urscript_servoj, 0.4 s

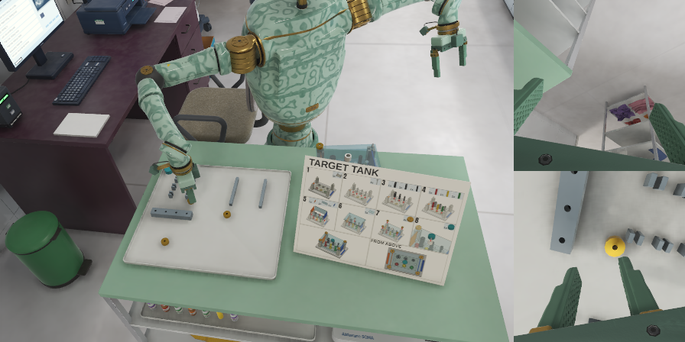R joints 95 104 -98 102 116 -92 -53, 313 -586 66, 2 0 -100, -98 19 -2, 40. L joints 135 85 -110 127 119 -102 74, 428 378 231, 38 0 -92, 0 100 0, 110. Torso joints 306. Base. Camera 1189 -738 1056, -62 28 -73, 49 87 -8
servoj([1.6530, 1.8099, -1.7130, 1.7882, 2.0235, -1.6046, -0.9263]) # right
rq_move(163) # right
servoj([2.3626, 1.4805, -1.9198, 2.2209, 2.0824, -1.7792, 1.2953]) # left
rq_move(0) # left
set_torso([0.306])
set_base([0.000, 0.000, 0.0000])

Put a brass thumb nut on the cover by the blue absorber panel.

servoj([1.6246, 1.8334, -1.6841, 1.8058, 2.0320, -1.6092, -0.6321]) # right
servoj([2.3608, 1.4809, -1.9210, 2.2208, 2.0798, -1.7768, 1.2938]) # left
set_base([0.000, 0.000, 0.0001])
